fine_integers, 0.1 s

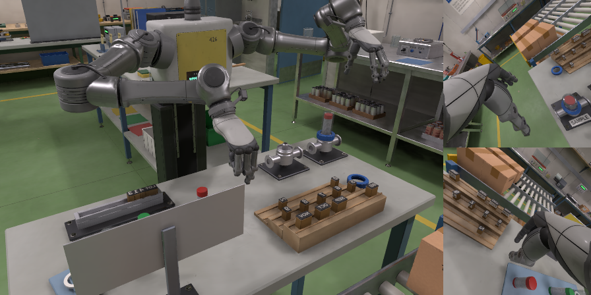R 694 -239 127, 0 1 -100, 100 -4 0, 13, tips 15 30 134, 16 71 136, 6 47 80, -11 44 71. L 598 311 273, 0 0 -100, -100 0 0, 104, tips 9 10 133, 25 -112 135, 7 -113 135, -11 -113 131. Base. Camera 1262 -680 548, -75 50 -44, 56 83 -1
69401,-23866,12660,-22669,-21677,-55,1272,1517,2992,13412,1646,7094,13582,649,4675,7998,-1054,4364,7109,59828,31120,27251,22218,-22206,-38,10370,877,991,13309,2491,-11246,13485,653,-11257,13531,-1133,-11322,13129,0,0,0

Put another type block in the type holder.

72677,-19822,12710,-22681,-21686,-72,1300,1503,3008,13410,1624,7084,13579,635,4668,8001,-1056,4363,7118,59834,31139,27240,22205,-22198,-14,10370,877,991,13309,2492,-11246,13485,654,-11257,13531,-1133,-11322,13129,-4,9,3
